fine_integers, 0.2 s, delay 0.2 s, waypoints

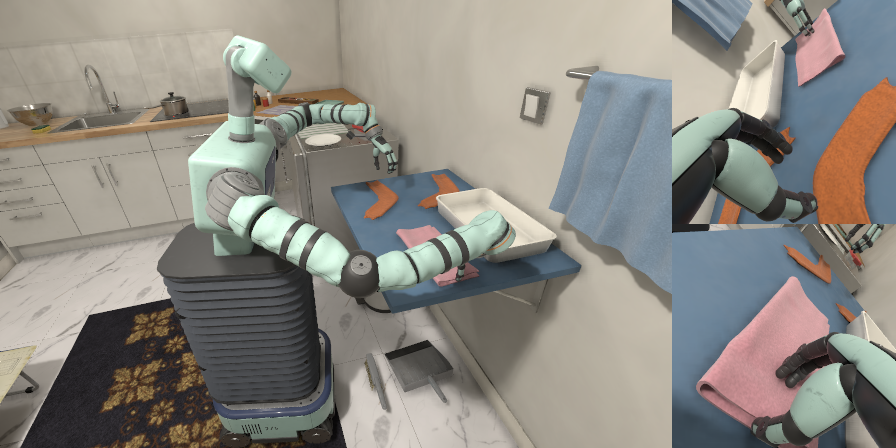R 587 -206 865, 0 1 -100, -14 99 1, 42, tips 12 12 104, 18 66 105, 3 67 105. L 474 258 963, 3 -2 -100, -66 75 -3, 42, tips 13 -12 105, 18 -67 105, 3 -67 105. Base. Camera 312 -878 1436, -2 85 -52, 100 -2 -7
58708,-20614,86490,2262,-31312,-94,4210,1241,1176,10427,1758,6630,10494,313,6660,10462,47410,25775,96331,-11062,29228,-448,4250,1279,-1169,10451,1762,-6658,10514,337,-6699,10542,0,0,0

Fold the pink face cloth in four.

58708,-20614,86290,2260,-31304,-16,3309,1242,1675,10427,1767,6123,10492,318,6254,10458,47476,25783,96305,-11065,29237,-438,4261,1288,-1081,10428,1764,-6749,10501,338,-6694,10546,7,37,3
